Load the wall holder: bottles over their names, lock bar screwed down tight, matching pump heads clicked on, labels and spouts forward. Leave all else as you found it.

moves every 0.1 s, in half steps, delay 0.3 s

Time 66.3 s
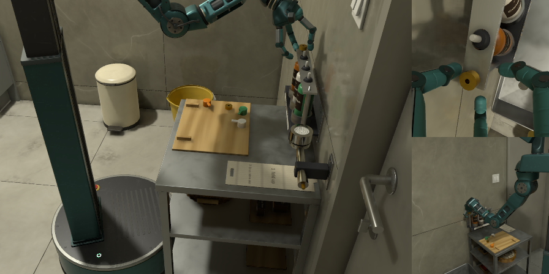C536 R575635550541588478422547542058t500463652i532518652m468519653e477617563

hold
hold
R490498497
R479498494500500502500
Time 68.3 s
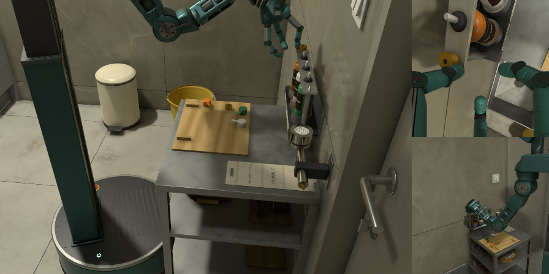C536 R567636556541588478421547540055t500466652i532518652m468519653e470621564

R522500500t500492502
R522500494t500491502
R517498486t500491502
R512498481t500492501
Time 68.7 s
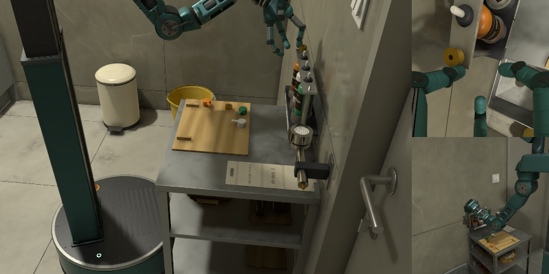C536 R569636557541588478421547540054t500468651i532518652m468519653e472620565

R508498479
R506498475
R500498476
R496500478t500501500
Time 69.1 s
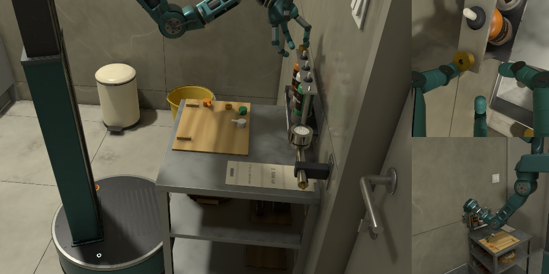C536 R573636556542588479421547540059t500461653i532518652m468519653e474618565

R490500483t500503500
R489500487t500504500
R485500489t500505499
R483500493t500506499
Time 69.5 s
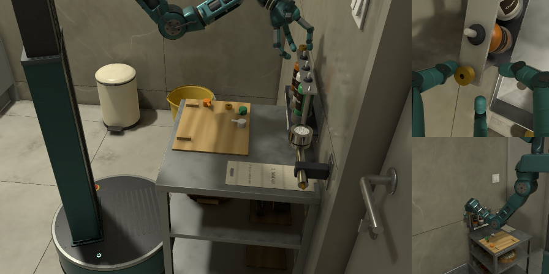C536 R573636551541588478421547540061t500457653i532518652m468519653e475618563

R482502498t500507499
R480502502t500507499
R481500508t500508498
R483500514t500508498
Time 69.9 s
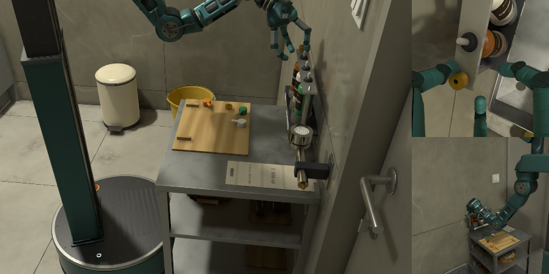C536 R571636549542588478422547540061t500458653i532518652m468519653e473620562

R488500517
R492500521
R496500522
R502500522
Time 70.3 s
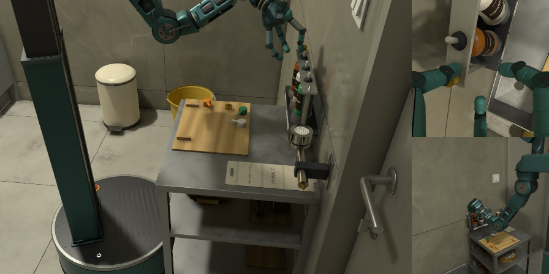C536 R567636550541588478422547541057t500464652i532518652m468519653e470621562

R506500522t500499501
R508502517t500497501
R509500513t500496501
R513498511
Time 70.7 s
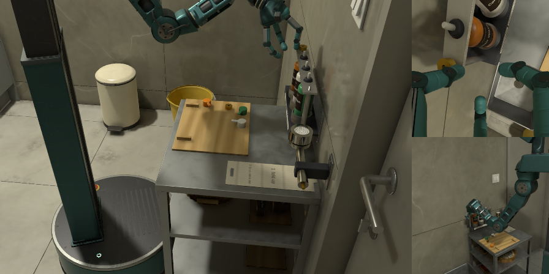C536 R566636554542588478422547541055t500467651i532518652m468519653e469622564

R517498507t500495501
R520500502t500494501
R522500498t500492502
R519500492t500491502
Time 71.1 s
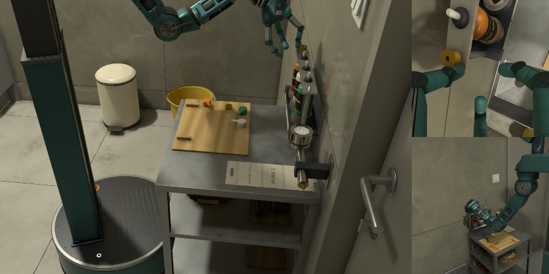C536 R568636557541588478421547541055t500467651i532518652m468519653e471621565

R517500486t500492502
R512500481t500493501
R508500479t500494501
R504500478
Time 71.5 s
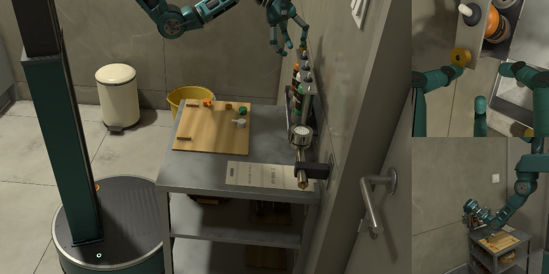C536 R572636557542588478421547540057t500464652i532518652m468519653e474619565

R500498478
R496498478t500501500
R490500481t500503499
R489500485t500504499
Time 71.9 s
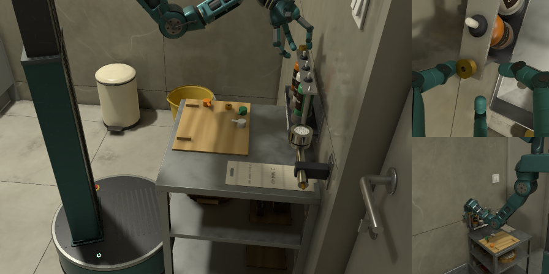C536 R574636554542588478421547540061t500457654i532518652m468519653e475618564

R485502491t500505499
R484502495t500506499
R482500500t500506499
R482500502t500507499
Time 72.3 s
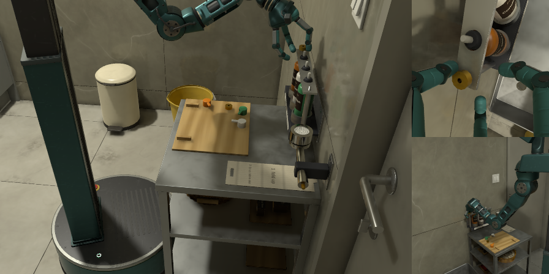C536 R572636550542588478421547540061t500458653i532518652m468519653e474619562

R483500508t500508499
R483500514t500508498
R488500519
R492500521
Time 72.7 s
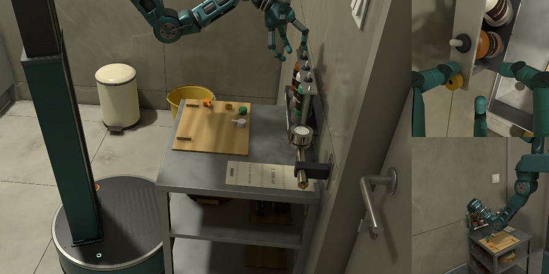C536 R569636549541588478422547541060t500459653i532518652m468519653e471621562

R496500522
R502500522
R506500522t500499501
R508500517t500497501
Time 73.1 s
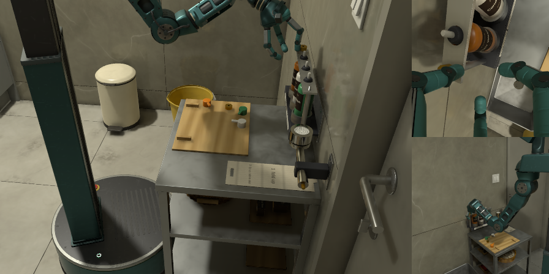C536 R566636551541588478422547541055t500466651i532518652m468519653e469622563

R511500513t500496501
R513498509
R517498507t500495501
R520498504
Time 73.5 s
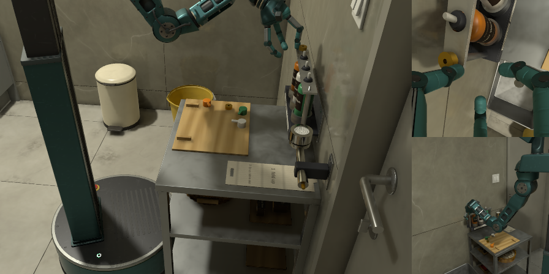C536 R567637556541588478421547541055t500466652i532518652m468519653e470621564

R522500498t500492502
R519500492t500491502
R517500486t500491502
R512498481
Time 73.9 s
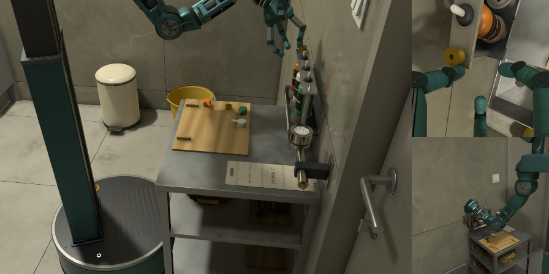C536 R569636557541588478421547540054t500468651i532518652m468519653e472620565

R508498479t500494501
R506498475
R508500473
R510500473t500501500
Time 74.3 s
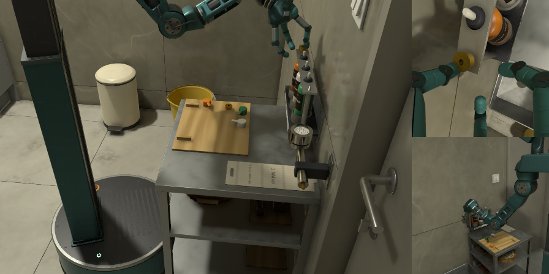C536 R573637556542588479421547540059t500460653i532518652m468519653e474618565

R507498483t500503500
Rt500505499
hold
hold
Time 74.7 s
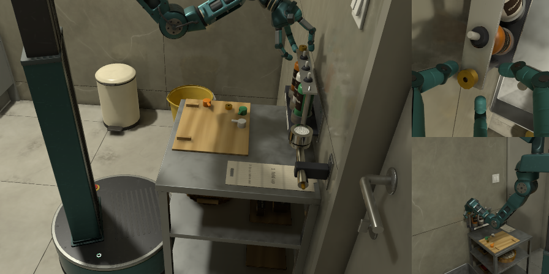C536 R575636550541588478421547540061t500458653i532518652m468519653e476618563

hold
hold
R490500497
R479500494
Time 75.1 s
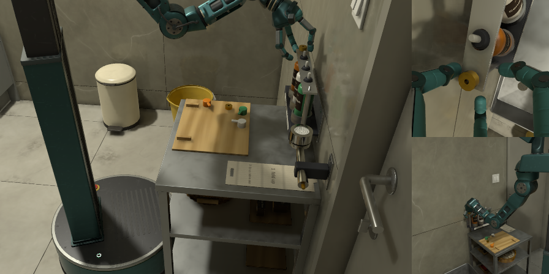C536 R575636550542588478421547540058t500462652i532518652m468519653e476617563

R477500494
R478500496
R478500500t500504500
R480500504t500506499
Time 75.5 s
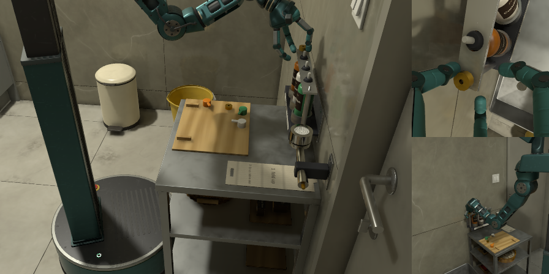C536 R572636550542588478421547540059t500460653i532518652m468519653e474619562

R483500510
R485500513t500507499
R488500517
R492500521t500506499
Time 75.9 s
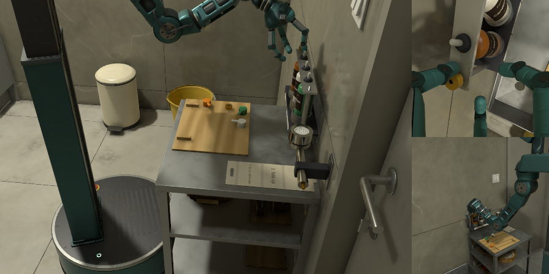C536 R568636549541588478422547541060t500459653i532518652m468519653e471621562

R496502522
R500502526
R507502528t500501499
R512502523t500499500
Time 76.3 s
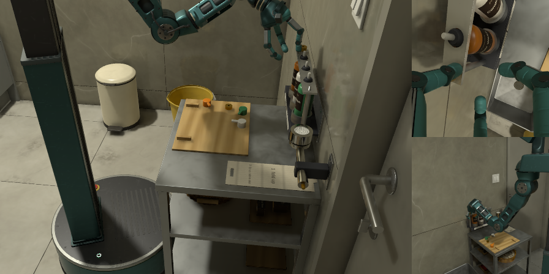C536 R566636551541588478422547541056t500465652i532518652m468519653e469622563

R513502513t500497501
R513500509t500496501
R514498505
R518498504t500493501
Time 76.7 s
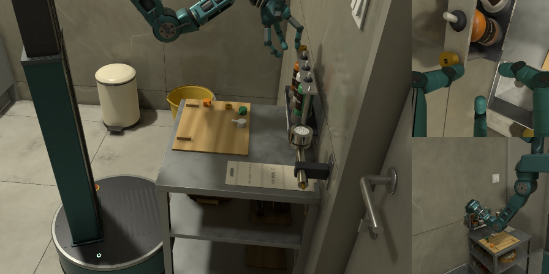C536 R567637556541588478421547541055t500467651i532518652m468519653e470621564

R522500500t500492502
R522500494t500490502
R517498486t500491502
R512498481t500492501
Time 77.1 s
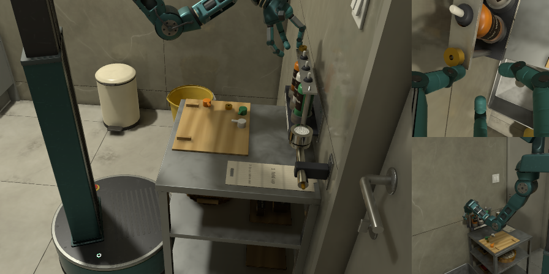C536 R570637557541588478421547540054t500468651i532518652m468519653e472620565

R508498479
R504498478
R500500476t500499500
R496500478t500501500
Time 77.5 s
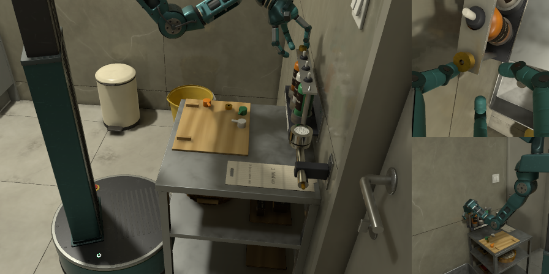C536 R573637556542588479421547540059t500460653i532518652m468519653e474618565

R490500483t500503500
R489500487t500504500
R487500489t500505500
R483500493t500506499
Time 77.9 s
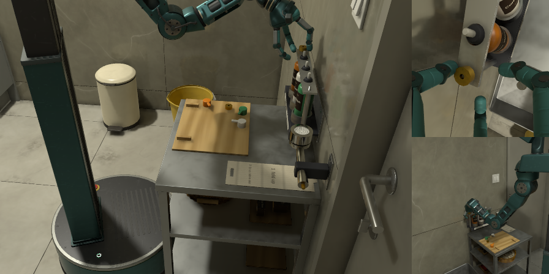C536 R573637551541588478421547540061t500457653i532518652m468519653e475618563

R482500500t500507499
R482500504t500507499
R483500508t500507498
R483500514t500507498
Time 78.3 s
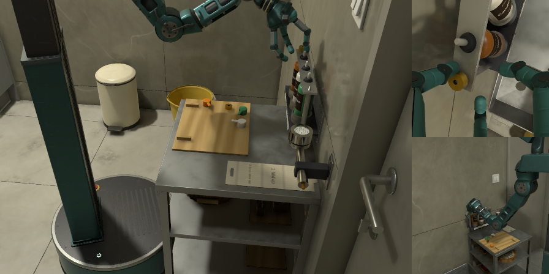C536 R570637549542588478422547541060t500458653i532518652m468519653e472620562

R488500517t500506498
R492500521t500505499
R496500522
R502500522t500501500
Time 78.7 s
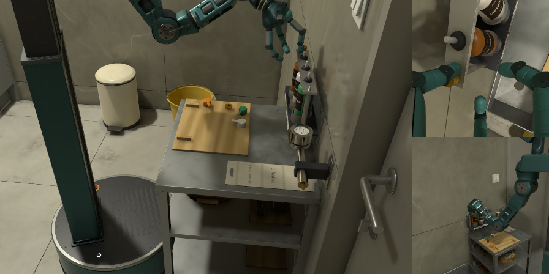C536 R567637550541588478422547541057t500463652i532518652m468519653e470622562

R506500522t500499500
R508500517t500497501
R511500513t500496501
R513498509t500496501
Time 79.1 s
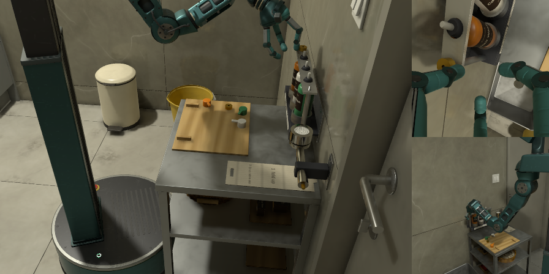C536 R566637554542588478422547541055t500467651i532518652m468519653e469622564

R517498507t500495501
R520498504t500494501
R522500498t500492502
R519500492t500491502
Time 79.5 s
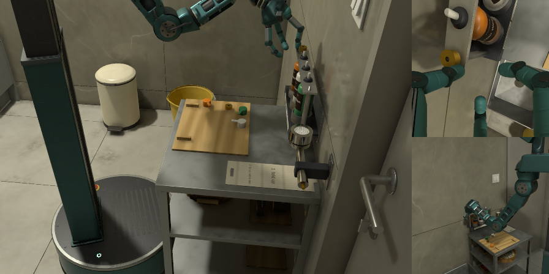C536 R568637556541588478421547541055t500467651i532518652m468519653e471621565

R517498486t500491502
R512498481
R508500479t500493501
R506498475
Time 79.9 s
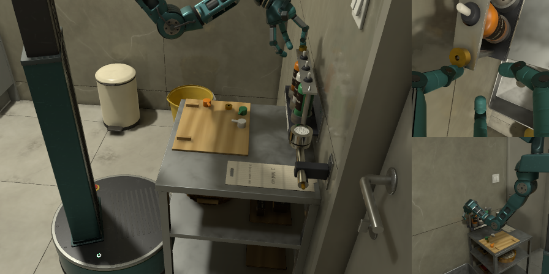C536 R572637557541588478421547540056t500464652i532518652m468519653e473619565

R508498473t500498500
R510498473t500501500
R507500483t500504500
Rt500505499
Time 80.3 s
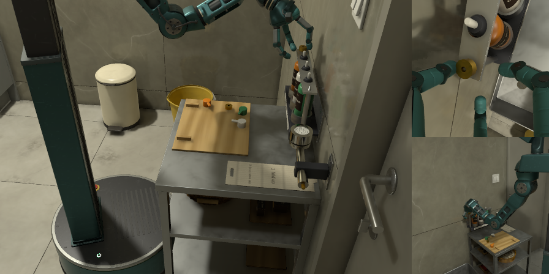C536 R574637554542588478421547540061t500457653i532518652m468519653e475618564

Rt500504499
hold
Rt500501500
Rt500501500
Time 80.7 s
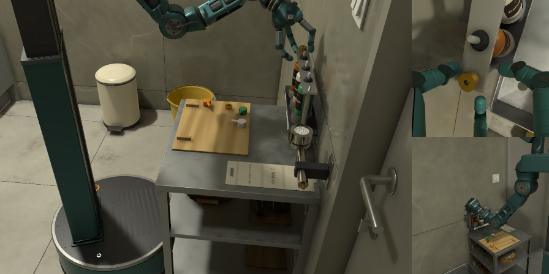C536 R575637550541588478421547540059t500461653i532518652m468519653e476618562

R494498499
R484500495
R478500496
R478500496
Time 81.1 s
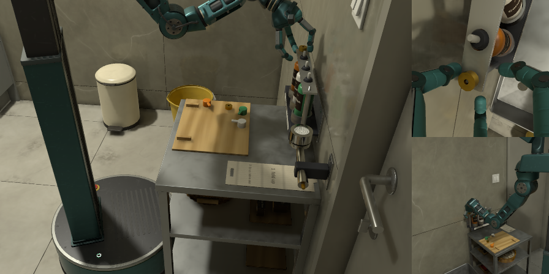C536 R575637550542588478421547540058t500462652i532518652m468519653e476618563

R480500498
R482500502t500505499
R483500508t500506499
R483500512
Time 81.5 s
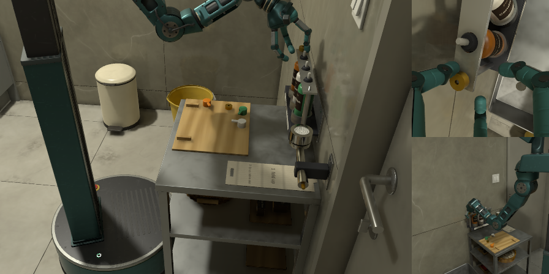C536 R571637549542588478422547541060t500459653i532518652m468519653e473620562

R487500511t500507499
R493500511
Rt500505499
hold
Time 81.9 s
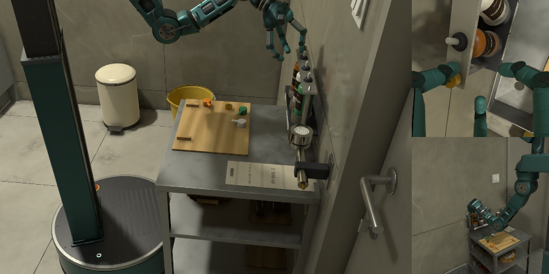C536 R567637549541588478422547541059t500461653i532518652m468519653e470621562

hold
Rt500501499
R499502508
R495502516t500500499
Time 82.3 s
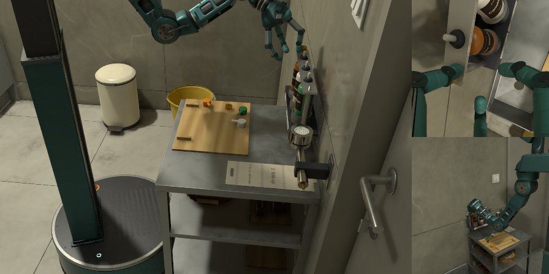C536 R567636550541588478422547541056t500465652i532518652m468519653e470622562

R496500518t500499500
R499500514
Rt500498501
R503500506t500498501
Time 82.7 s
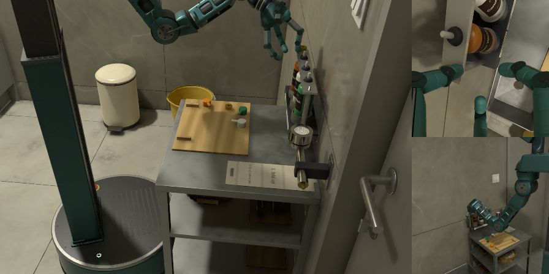C536 R566637551541588478422547541056t500466651i532518652m468519653e469622563

Rt500497501
Rt500497501
R505500510t500496501
R508500517
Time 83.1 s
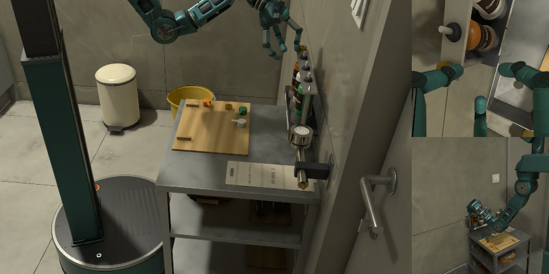C536 R565637552541588478422547541056t500465652i532518652m468519653e469622563

R508500521t500496501
hold
Rt500495501
R504500502
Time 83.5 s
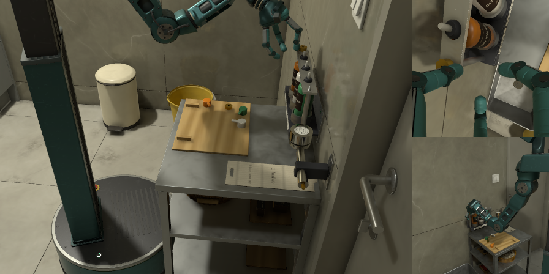C536 R565637553541588478422547541056t500465652i532518652m468519653e469622564

hold
R508500501t500495501
R515500509
R515500513t500494502
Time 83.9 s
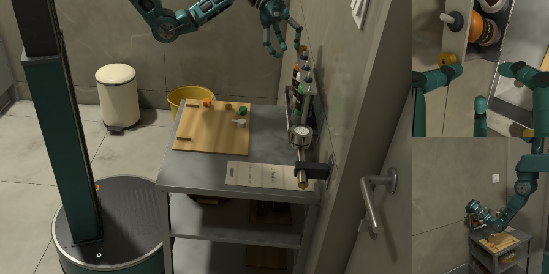C536 R566637555541588478422547541057t500464652i532518652m468519653e469622564

R513500507t500493502
Rt500492502
hold
hold
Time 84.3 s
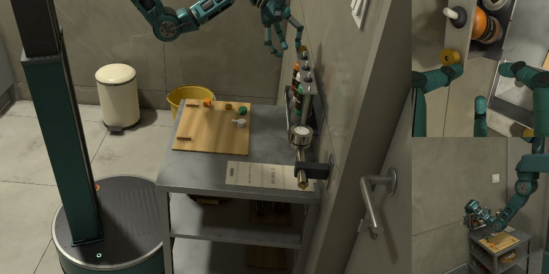C536 R567637557541588478422547541056t500465652i532518652m468519653e470621565

R516500499t500491501
R524500500
R522500500t500489502
Rt500486503
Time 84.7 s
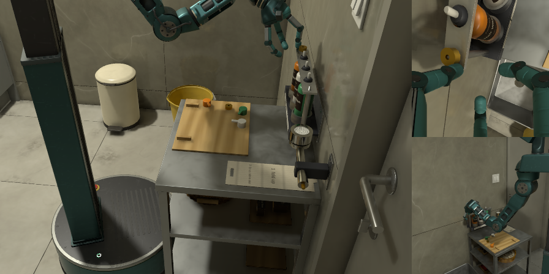C536 R567637557541588478421547540056t500465652i532518652m468519653e471621565

Rt500485503
Rt500483503
Rt500482503
R510500499t500493503i498499500m503498500
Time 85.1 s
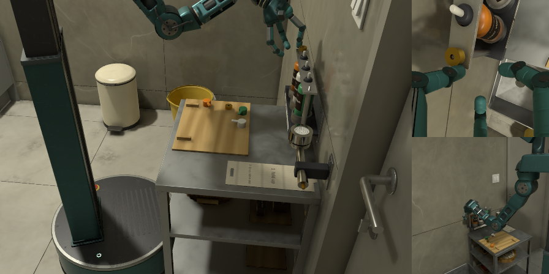C536 R569636557541588478422547541054t500468651i532518652m468519653e472620565

R504494504505498506500t500500502i496498500m505497500
R497486508509500513500t500502501
R495472507515510513500i496498500m504498500
R499460506521518506500t500505499i496498499m504497499
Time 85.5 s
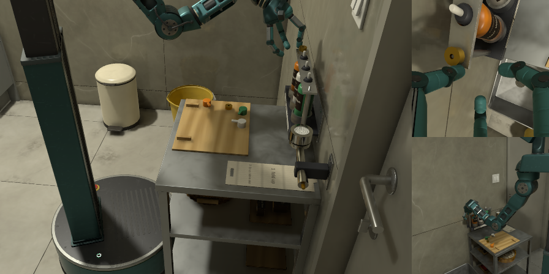C536 R569636557541588478422547541054t500468651i532518652m468518653e472620566

R509458493527520491500t500501500i499499500m501499500
R520468478528520481500i499499500
R535482461528526493500
R544490454525530514500
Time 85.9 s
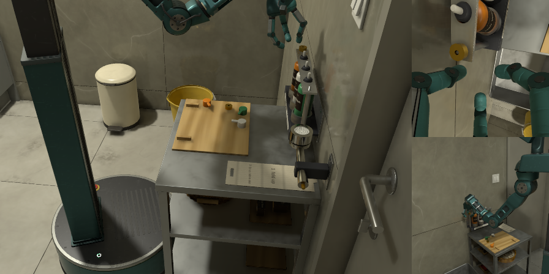C536 R569631559534593485422537550045t500470652i527516652m474515652e478616566

R539500462517528531500
R524510478512522541500
R511514489507512535500
R504516496504502524500
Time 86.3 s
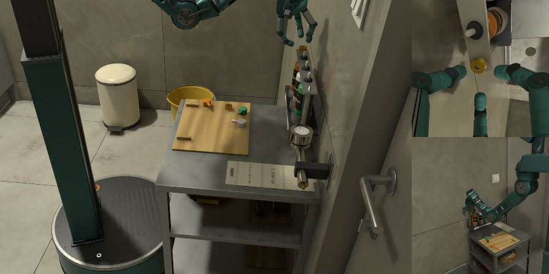C536 R575626552535593498435527571044t500470653i526515652m474515652e486609561

R500520498501492512500
R500520498500488504500
R500516498
hold
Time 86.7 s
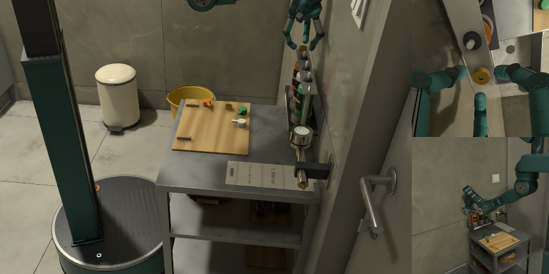C536 R578630549510599502437505578044t500470653i526515652m474515653e498594559

hold
hold
Rt500503500i498499500m503499500
Rt500505500i496498500m504497500
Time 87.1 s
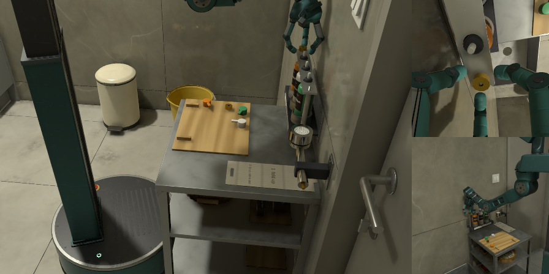C536 R578633549509600502434504575044t500470653i526515652m474515653e498595559

Rt500505500
Rt500505500i496498500m505497500
Rt500501500i496498500m504497500
Ri496498500m504497500
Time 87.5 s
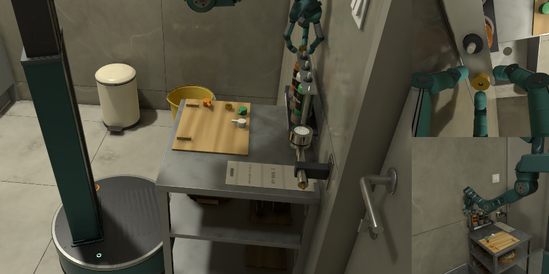C536 R578632549509600502434504575038t500473653i524514652m477514653e498595559

Ri496498500m505497500
Rt500499500i496497500m505497500
Ri499500500m505497500
Rt500508497i491495496m509495495
